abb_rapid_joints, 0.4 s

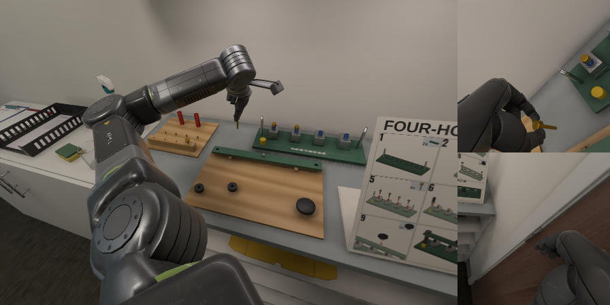R joints 116 82 -61 120 -85 103 -142, 347 -362 312, 0 0 -100, 100 0 0, 96, tips 15 -12 123, 21 106 124, 4 106 125, -13 107 122, -28 104 102. L joints 117 98 -99 113 54 -94 49, 349 589 140, -18 18 -97, -72 -70 1, 4, tips 15 -33 124, 16 -59 125, 6 -45 63, -10 -43 56, -22 -42 51. Torso joints 246. Base. Head 62 39. Camera 71 76 492, 31 69 -66, 88 -47 -7
T_ROB_R: MoveAbsJ [116.3,81.8,-61.2,120.1,-85.0,102.8,-141.7], vmax, fine, tool0;
T_ROB_R: g_MoveTo 96.0;
T_ROB_R: Set_thumb [15.0,-12.0,123.1];
T_ROB_R: Set_index [21.1,105.6,124.2];
T_ROB_R: Set_middle [4.0,106.2,125.3];
T_ROB_R: Set_ring [-12.5,106.7,121.6];
T_ROB_R: Set_little [-28.2,104.4,102.2];
T_ROB_L: MoveAbsJ [117.5,97.7,-98.9,112.7,54.1,-93.8,48.7], vmax, fine, tool0;
T_ROB_L: g_MoveTo 3.7;
T_ROB_L: Set_thumb [14.8,-33.2,123.8];
T_ROB_L: Set_index [15.7,-59.2,125.0];
T_ROB_L: Set_middle [6.3,-44.6,63.0];
T_ROB_L: Set_ring [-10.4,-43.0,55.6];
T_ROB_L: Set_little [-22.0,-41.8,50.5];
Set_torso [245.9];
Set_base [0.0,0.0,0.0];
Set_head [62.2,39.2];

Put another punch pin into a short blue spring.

T_ROB_L: MoveAbsJ [113.5,82.6,-98.8,105.8,56.6,-90.4,53.0], vmax, fine, tool0;
T_ROB_L: g_MoveTo 0.0;
T_ROB_L: Set_thumb [16.1,-41.3,122.0];
T_ROB_L: Set_index [16.9,-50.9,122.9];
T_ROB_L: Set_middle [6.2,-44.7,63.0];
T_ROB_L: Set_ring [-10.2,-42.5,55.7];
T_ROB_L: Set_little [-21.4,-41.4,50.8];
Set_base [0.0,0.1,0.0];
Set_head [62.0,39.1];
